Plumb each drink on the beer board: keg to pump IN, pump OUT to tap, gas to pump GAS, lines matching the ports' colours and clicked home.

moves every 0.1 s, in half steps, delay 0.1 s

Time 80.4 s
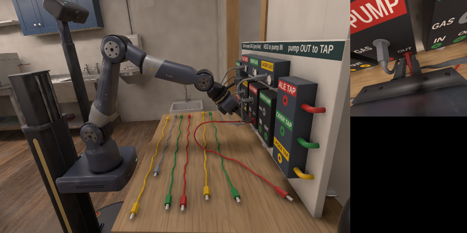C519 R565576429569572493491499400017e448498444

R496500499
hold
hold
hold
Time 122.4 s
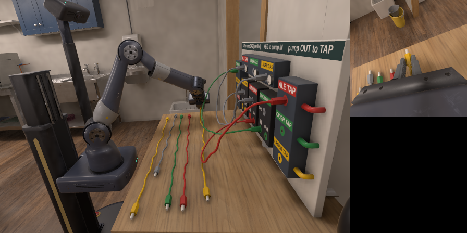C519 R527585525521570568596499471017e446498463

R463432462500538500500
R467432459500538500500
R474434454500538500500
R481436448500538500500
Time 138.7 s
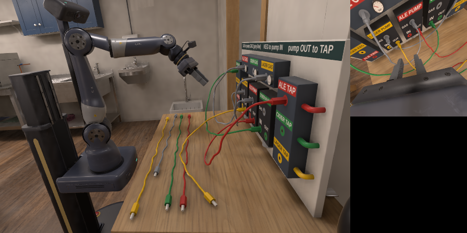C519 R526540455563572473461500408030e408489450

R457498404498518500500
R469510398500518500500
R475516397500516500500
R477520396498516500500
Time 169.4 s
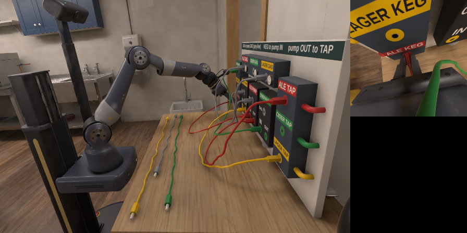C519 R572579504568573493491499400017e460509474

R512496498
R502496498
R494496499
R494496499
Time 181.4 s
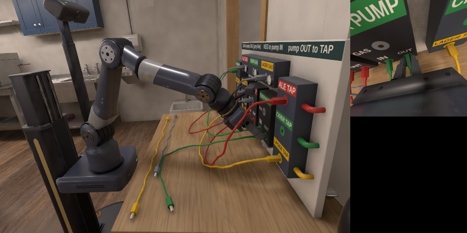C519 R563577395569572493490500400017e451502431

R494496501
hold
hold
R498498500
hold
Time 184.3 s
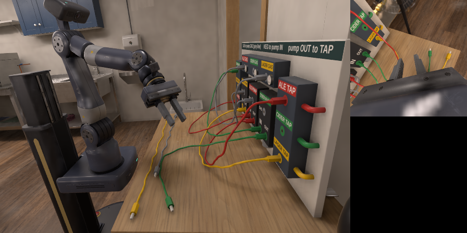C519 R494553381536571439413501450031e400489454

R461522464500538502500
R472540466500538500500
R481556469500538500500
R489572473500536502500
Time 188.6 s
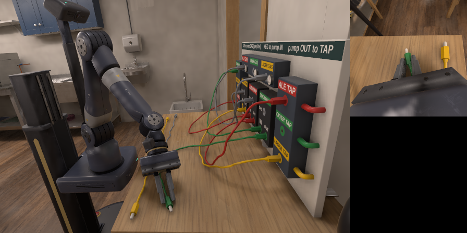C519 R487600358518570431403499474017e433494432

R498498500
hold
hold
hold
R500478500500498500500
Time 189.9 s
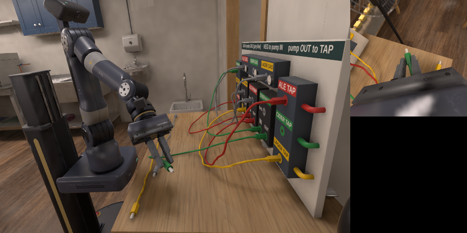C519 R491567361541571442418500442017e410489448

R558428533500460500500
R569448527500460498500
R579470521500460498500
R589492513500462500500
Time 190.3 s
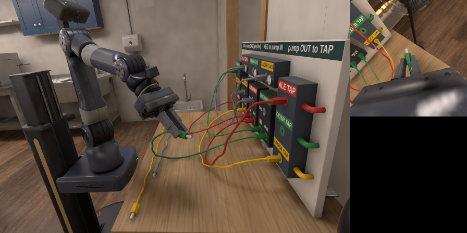C519 R504553367556571457439500421017e412489447

R599508508500460500500
R602518503500462500500
R602520503500462498500
R600520503500462498500
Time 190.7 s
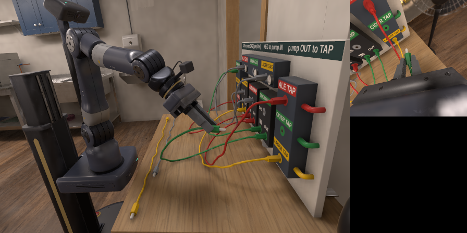C519 R526555369566571475464500407017e426492435

R598520504500464498500
R580516503500470500500
R557512502500478500500
R529504501500488498500
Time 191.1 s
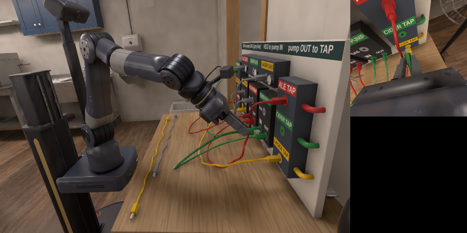C519 R545559370570571492488500401017e440499425

R506500501
hold
hold
R511496494
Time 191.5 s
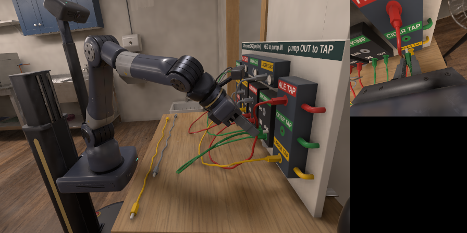C519 R548560370571570494491500400017e441499424

R524492488
R531494489500502502500
R527496493
R528498497
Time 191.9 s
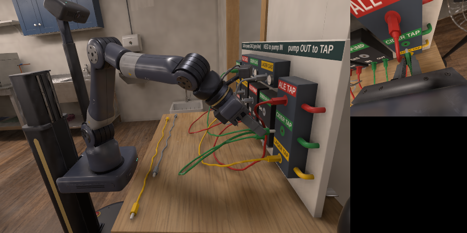C519 R554559367570571494491500400017e446502422

R526498498
R526500498
R528498497500500498500
R530498497
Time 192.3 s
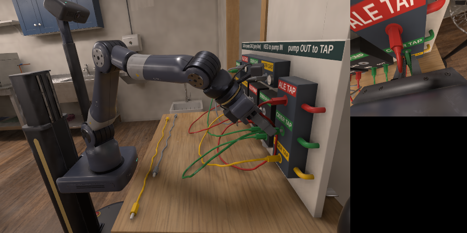C519 R558559367570572494491501400017e450505420

R530498497
R526498498
R526498498
hold
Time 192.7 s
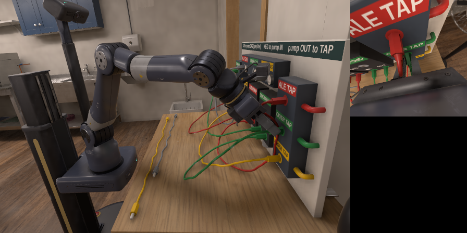C519 R559559367569572494491501400017e451506419

hold
R518498499
R510498498
R502498500
R496498501
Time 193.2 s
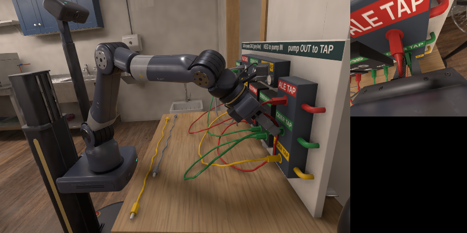C519 R559559367569572494491501400017e450505420

R496498501
hold
hold
hold
R496496501500500500510
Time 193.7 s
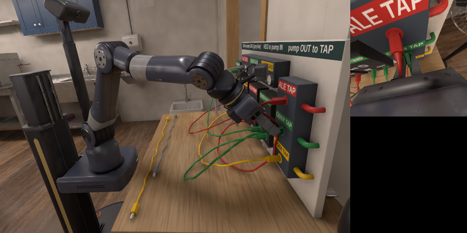C519 R559559367570571494491500400017e450505420

R494496501500500500509
R496498501
hold
R496500501
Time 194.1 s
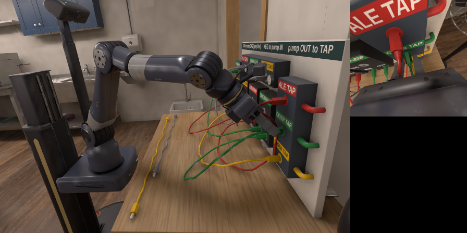C519 R559559367570571494491500400026e449505420

R480490503
R460478505500504500505
R442456504498514500500
R428436506500526500500
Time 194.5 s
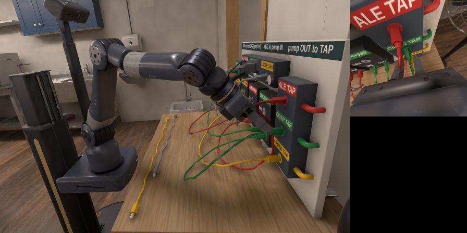C519 R549552368570571488484500401026e443500424

R424426507500534500500
R422428509500538500500
R423450515500538500500
R422476519500538500500
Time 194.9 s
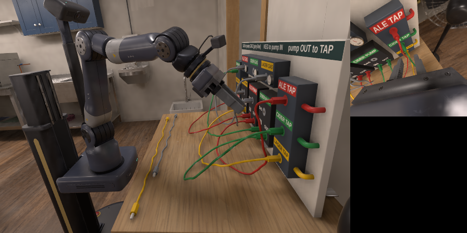C519 R532539370564570469457500410031e427492436

R421506525500538502500
R419530534500540502500
R417548538500540500500
R416556541500538500500
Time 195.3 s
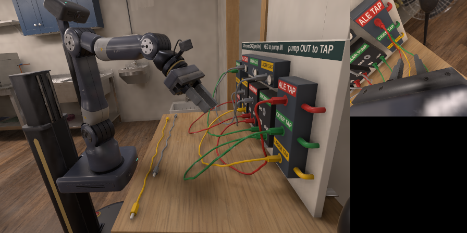C519 R517545377554570454435500424031e413489447

R414560541502538500500
R414560541502540500500
R416560541500540502500
R416560541500540502500
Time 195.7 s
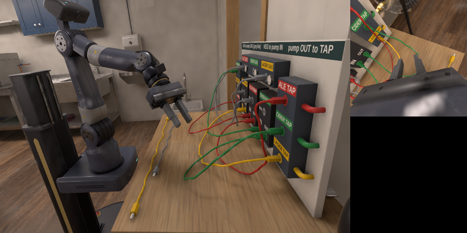C519 R498558386539570440416500445031e402489453

R416560541502540500500
R416560541502540500500
R416560541500540502500
R420560540500540502500
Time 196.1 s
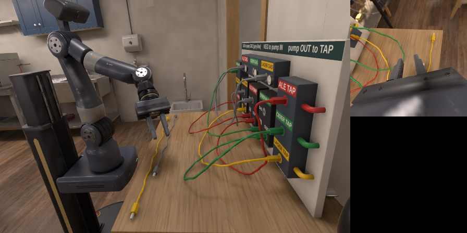C519 R477573396517570431403499476031e396490453

R435562533502540500500
R455562524502540500500
R488564512502538500500
R514560502500536500500
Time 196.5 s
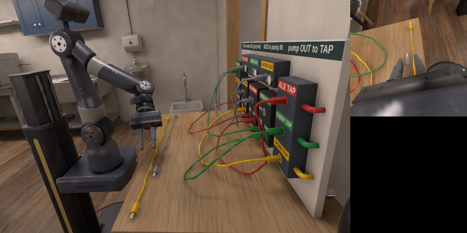C519 R471586401497570429400500504031e406489450

R530548495500528502500
R529534493502520500500
R517518495502510500500
hold
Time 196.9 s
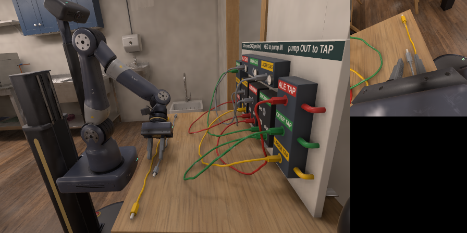C519 R476592400488570430401499517031e424490448

hold
hold
R496498478500498498477
R495496458
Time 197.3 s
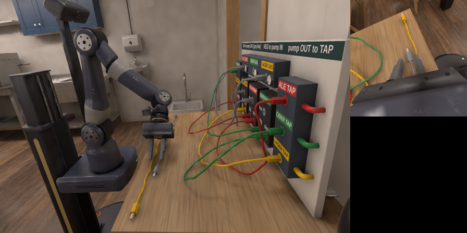C519 R475592398489570430401500516030e423490448

R494496442500498500500
R494500438500496500500
R493514448500496500500
R496528466
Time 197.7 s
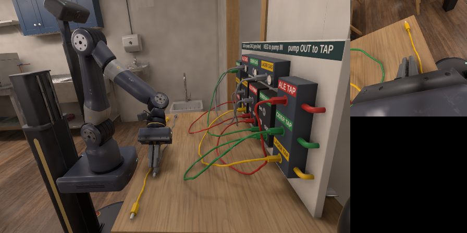C519 R474593386490571430401500514005e424490445

R499534484
R499532496500498498525
R500520500
R500506500500500500500
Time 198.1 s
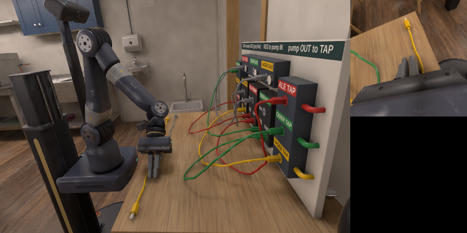C519 R474600384491571430401501513021e429492443

hold
hold
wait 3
R498500502
R501500518
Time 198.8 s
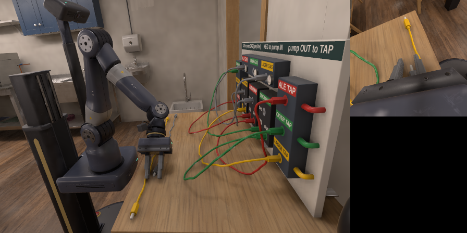C519 R474600384491571430401500513030e429492443

R504500534
R506500546
R506500548
R506500535
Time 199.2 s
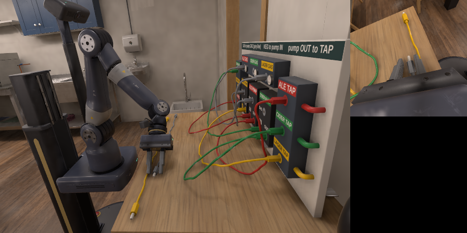C519 R475600393491570430401500513030e429491446

R503502518
hold
hold
hold
R498500500500500500470
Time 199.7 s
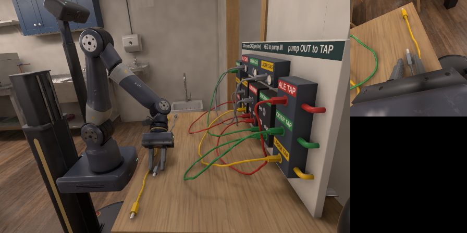C519 R475600395491571430401500513030e430491446

hold
hold
hold
hold
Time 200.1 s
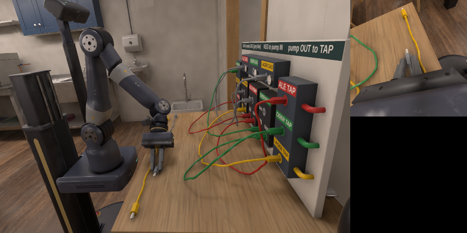C519 R475600396491571430401500513017e430491446

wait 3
R500478498
R500454498500496500500
R500432500500484500500
R502416500500472500500
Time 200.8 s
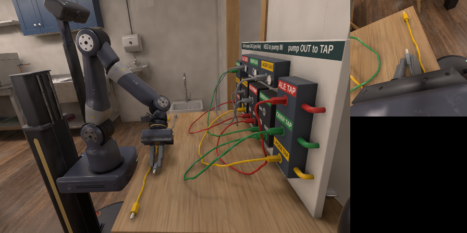C519 R475593395493571430401500510017e419490448

R500410500500466500500
R502412500500464500500
R504414499500464500500
R510420500500464500500
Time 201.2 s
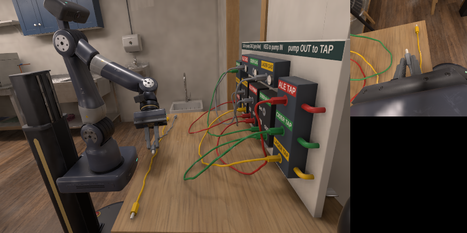C519 R476574396511571430401500484017e396490453

R523430504500462500500
R536446510500462500500
R551462514498462500500
R564474518500462500500
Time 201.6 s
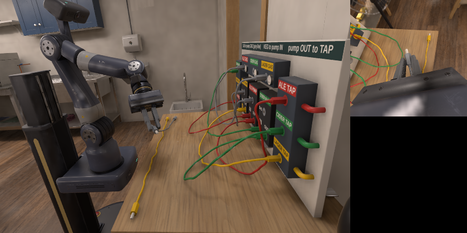C519 R483559398532571437411500454017e387491456

R578488519500462500500
R587496520500462498500
R590500517500462498500
R590502515500462500500
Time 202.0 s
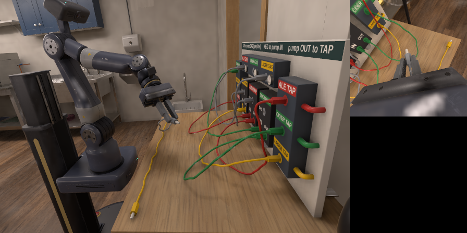C519 R501557402549571449428500431017e395490454

R591502511500462500500
R588502505500464498500
R587502501500462498500
R589502501500462500500
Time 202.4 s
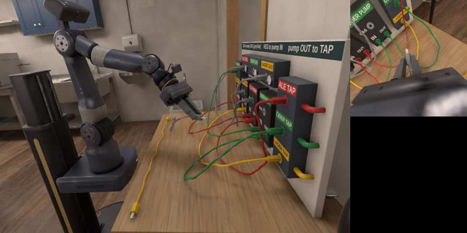C519 R521558404561570464450500414017e409489450

R591500501500462500500
R590500503500462500500
R585500502500464498500
R582502502500464498500
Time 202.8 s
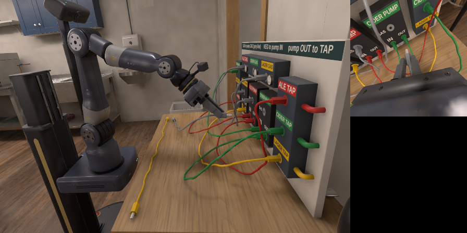C519 R539558404568571480472500404017e426491443

R561500502500472500500
R541500501500482500500
R518500501500490500500
hold
